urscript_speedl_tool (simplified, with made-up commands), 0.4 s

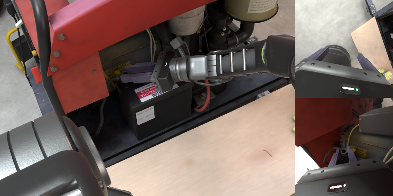R -107 679 660, -92 29 25, 26 0 97, 26. L -75 430 80, 0 100 0, 31 0 95, 110. Camera 903, -6 77 64, 100 7 0

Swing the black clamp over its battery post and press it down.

right: speedl(in_tool([-0.014, -0.001, 0.022, 0.00, 0.00, 0.00]), a=5)
right: rq_move(255)
left: speedl(in_tool([-0.001, -0.001, -0.001, 0.00, 0.00, 0.00]), a=5)
left: rq_move(0)
